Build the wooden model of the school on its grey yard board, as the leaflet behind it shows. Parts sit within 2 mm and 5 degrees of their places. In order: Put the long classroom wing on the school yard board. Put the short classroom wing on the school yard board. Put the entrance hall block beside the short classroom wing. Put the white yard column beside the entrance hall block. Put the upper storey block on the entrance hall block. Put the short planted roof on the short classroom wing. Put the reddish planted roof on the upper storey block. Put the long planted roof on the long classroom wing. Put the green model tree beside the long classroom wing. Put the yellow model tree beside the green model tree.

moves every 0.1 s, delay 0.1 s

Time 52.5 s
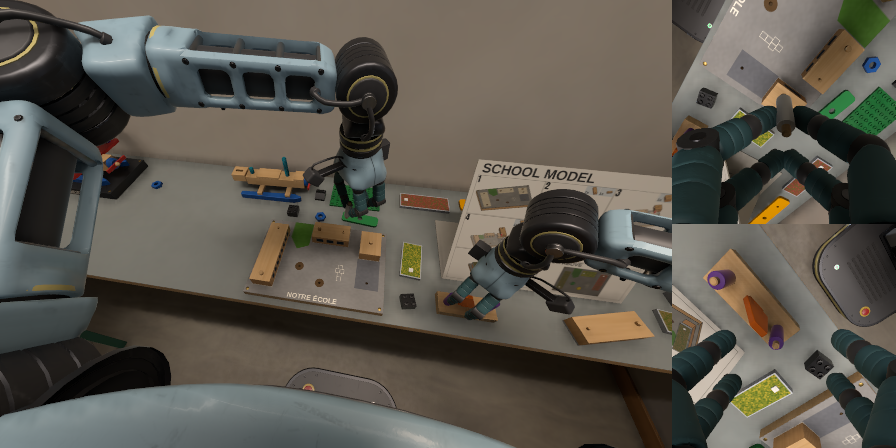C554 R569613291500600500425500433066t519459631i519541631m481541631r481459631e627543243 L515591321507600506456498590006t519511631i519490631m481495630r481505630e436527308

L525570467505513491500
L524571469504512491500e520528509
L519571474503510492500
L514569480502508494500
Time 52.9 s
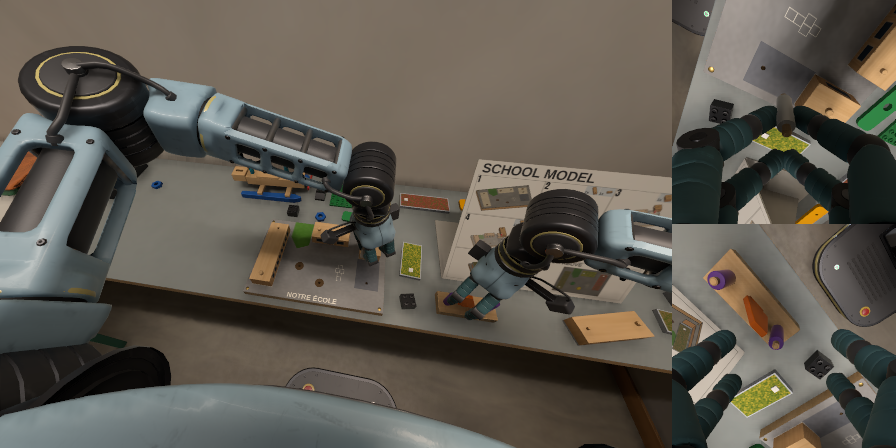C554 R569613291500600500425500433066t519459631i519541631m481541631r481459631e627543243 L524614311517598510468496595006t519511631i519490631m481495630r481505630e442536311

L507557487502505496500
L503541494
L500523498
hold
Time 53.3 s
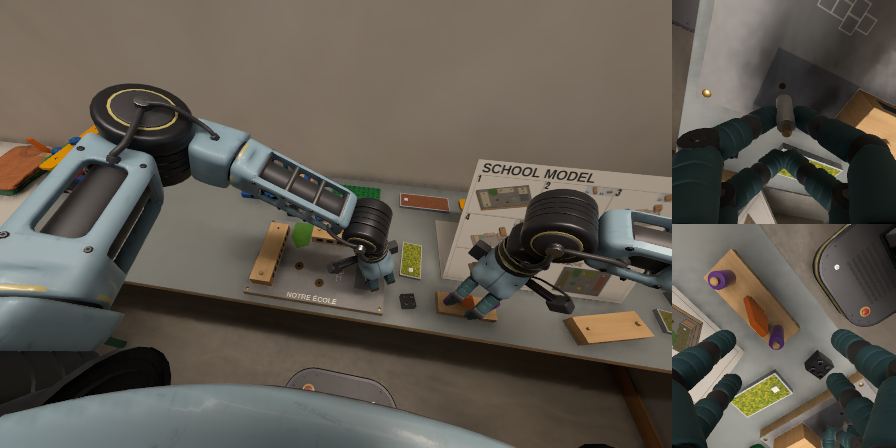C554 R569613291500600500425500433066t519459631i519541631m481541631r481459631e627543243 L526630308521597510472496596006t519511631i519490631m481495630r481505630e446544312

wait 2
L499500499
hold
L499501499
L499502499
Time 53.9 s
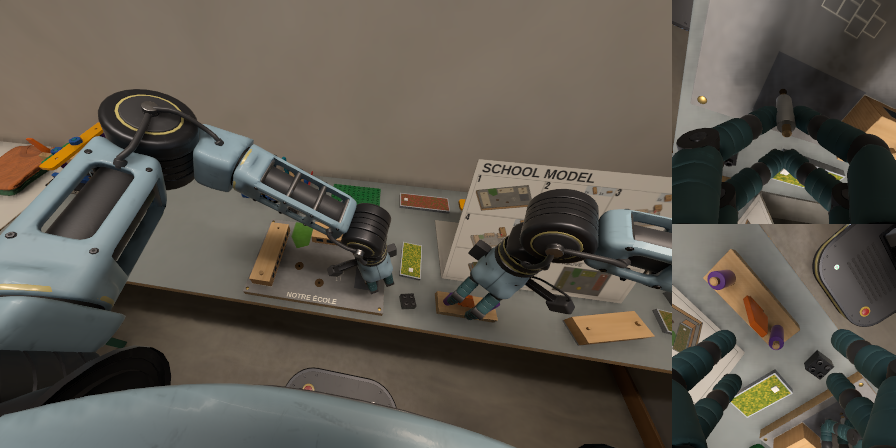C554 R569613291500600500425500433066t519459631i519541631m481541631r481459631e627543243 L526631308521597510472496596006t519511631i519490631m481495630r481505630e446545313

L499503499501500500500
L499504499
L499504499
L499504499
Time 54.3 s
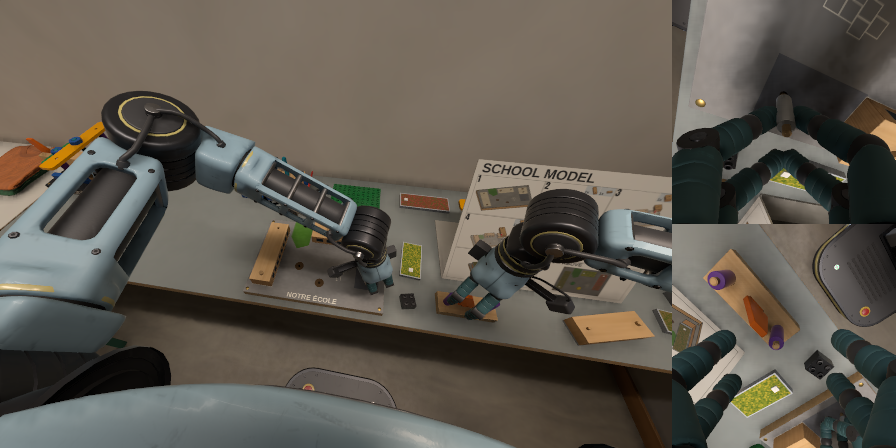C554 R569613291500600500425500433066t519459631i519541631m481541631r481459631e627543243 L526632308521597511472495596006t519511631i519490631m481495630r481505630e446545313

hold
hold
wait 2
L499502499
L499504499
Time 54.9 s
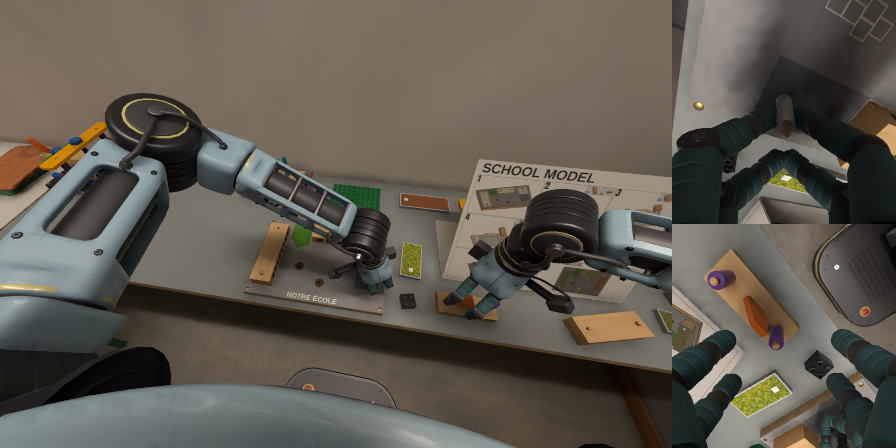C554 R569613291500600500425500433066t519459631i519541631m481541631r481459631e627543243 L526633308521597511472495596006t519511631i519490631m481495630r481505630e447546313

L498504499
hold
hold
hold
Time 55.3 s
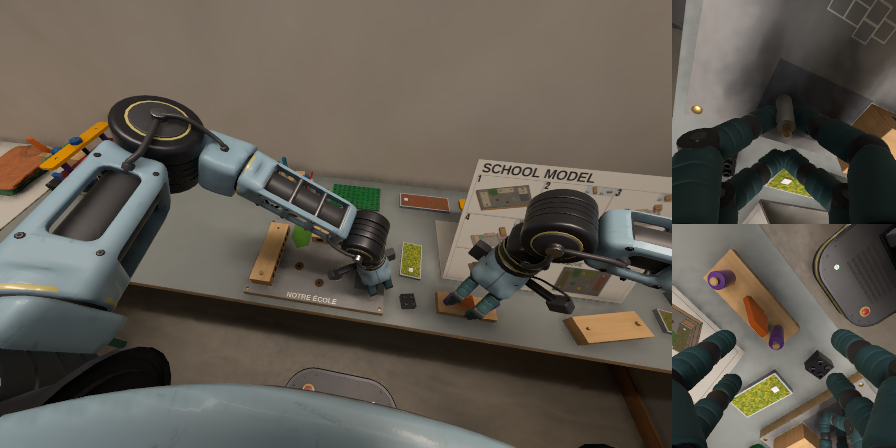C554 R569613291500600500425500433066t519459631i519541631m481541631r481459631e627543243 L526634308521597511472495596006t519511631i519490631m481495630r481505630e447546313

L499500500t500493497i500512495m500510495r500490495
Lt501500500i500499500m500499500r500499500
Lt500502500i500498500m500498500r500502500
Lt500504500i500496500m500496500r500504500
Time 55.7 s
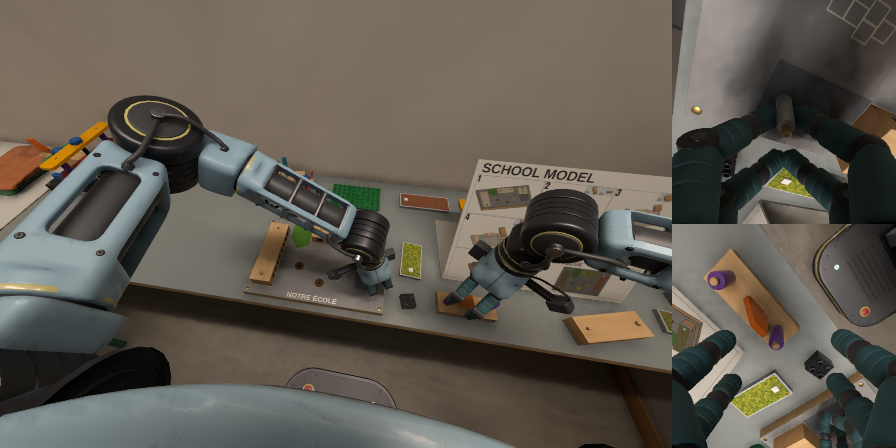C554 R569613291500600500425500433066t519459631i519541631m481541631r481459631e627543243 L526634308521597511472495596008t519512631i519488631m481493631r481506631e447546313

Lt500508500i500492500m500490500r500511500
L499500499t500508500i500492500m500490500r500511500
Lt500504500i500495500
Li500499500m500495500r500505500
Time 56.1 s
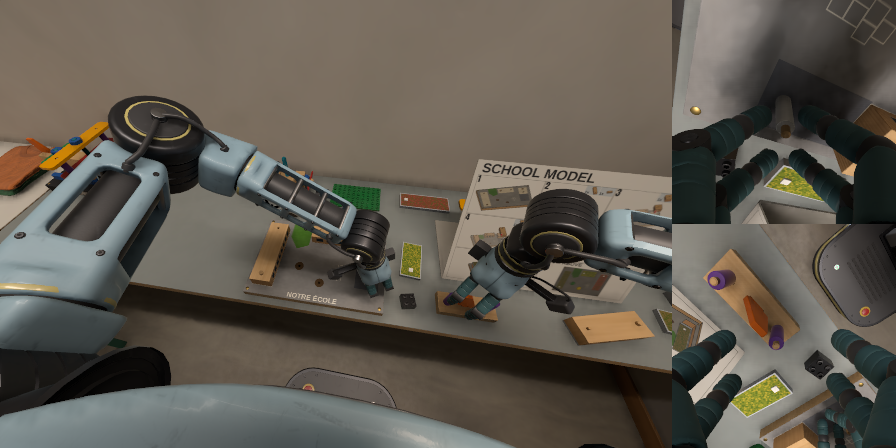C554 R569613291500600500425500433066t519459631i519541631m481541631r481459631e627543243 L526634308521597511472495596023t519520631i519481631m481485631r481515631e447546313

Lt500499500
hold
hold
R506499498500499500500 L499492499t500512500i500488500m500487500r500513500
R516499497500496500500 L497483498t500523500i500476500m500476500r500525500
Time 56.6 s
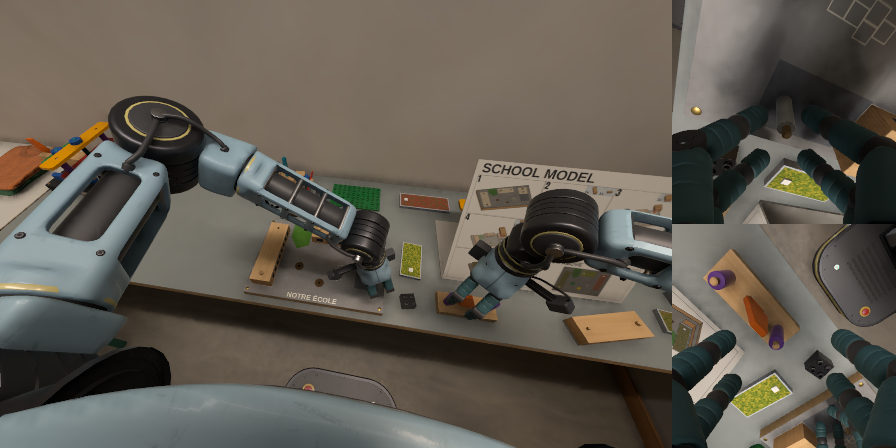C554 R569613291500600500425500433066t519459631i519541631m481541631r481459631e627543243 L526634308521597511472495596023t519520631i519481631m481481631r481519631e447546313

R533500495500492500500 L488470491499502502500r500523500
R549500493500487500500 L476462483497504505500e480474497
R563500492500483499500 L460466471496506509500m500493500e475472495
R571500491500479499500 L448476463494508512500e473476494
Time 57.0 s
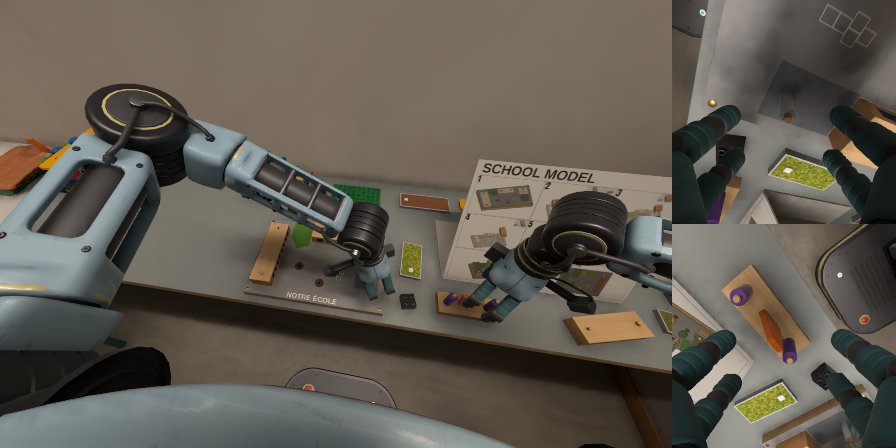C554 R580613289499600500432500426066t519459631i519541631m481541631r481459631e630547229 L521625305518598509474496597067t519542631i519459631m481459631r481541631e441539312

R575501490500475499500 L441488459494508514500
R576501490500473499500 L442494460494508514500
R577501490500472499500 L453498467495506511500
R577501490500472499500 L466498476497504507500
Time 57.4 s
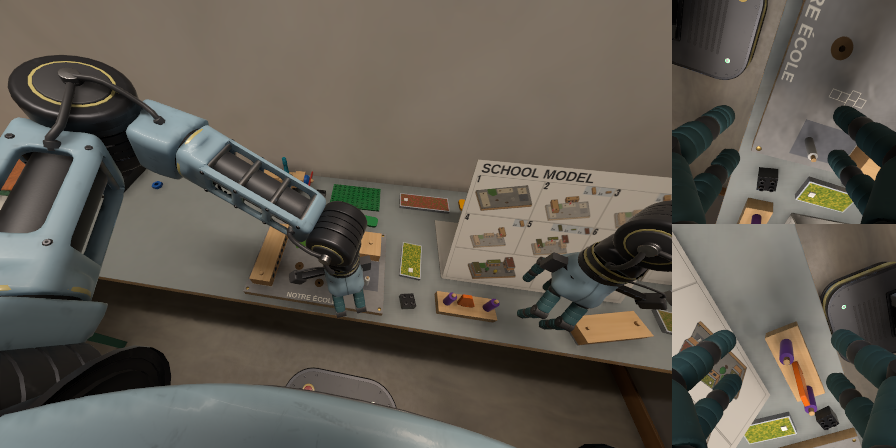C554 R605613287499600500455500411066t519459631i519541631m481541631r481459631e629553213 L503621292505600503483498599069t519542631i519458631m481457631r481543631e432535310

R577501489500472498500e495510480 L480499486498502504500
R577501490500473498500e497507488
R577503490500475498500e498506494
R575507490500477498500
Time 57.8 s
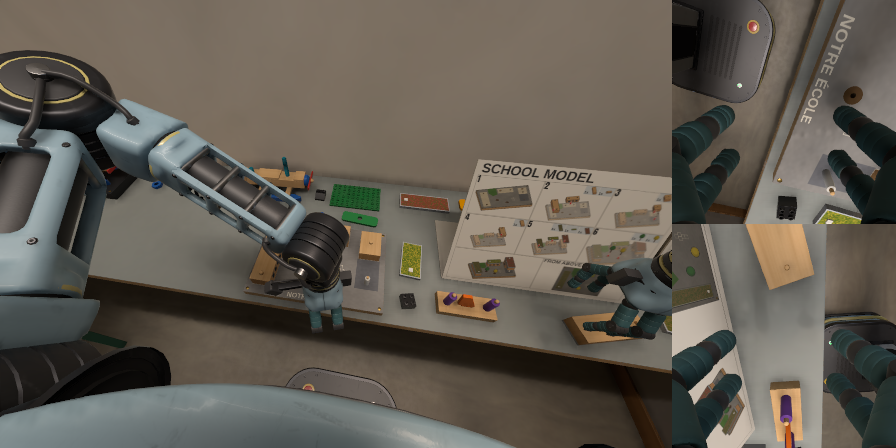C554 R630614284499600500485500401066t519459631i519541631m481541631r481459631e628555208 L496620288501600500486500599069t519542631i519457631m481457631r481543631e430534309

R564519491500480498500
R550531493500485498500
R531534496500491498500
R516529498
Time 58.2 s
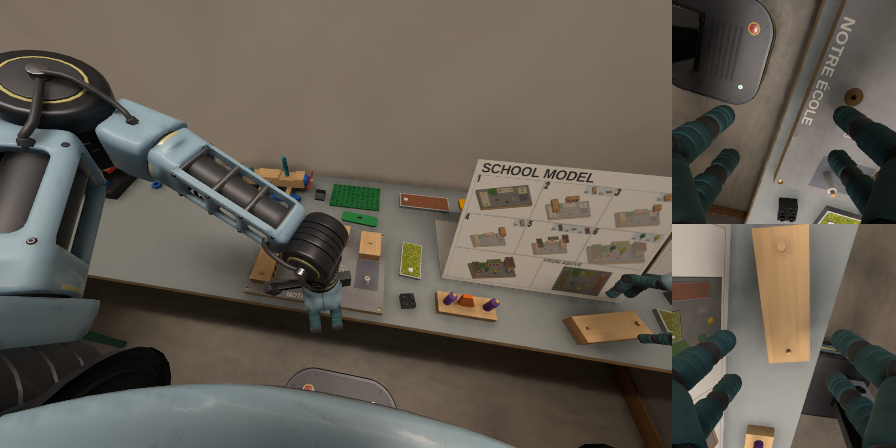C554 R651621282499600500506500400066t519459631i519541631m481541631r481459631e628555210 L496620288500600500486500599069t519542631i519457631m481457631r481543631e430534309

R505518499
R501508499
hold
hold
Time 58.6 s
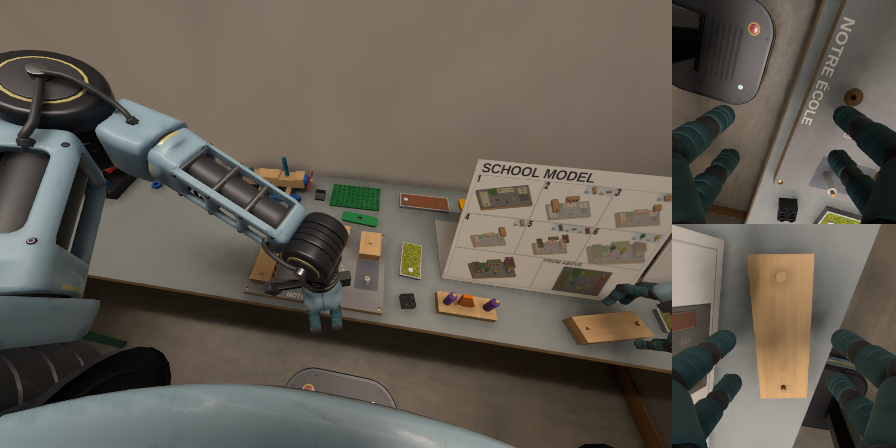C554 R653627281500600500508500400066t519459631i519541631m481541631r481459631e628554211 L496620288500600500486500599069t519542631i519457631m481457631r481543631e430534309

L499500499
hold
R499502500
R499509500
R499519500501499500500
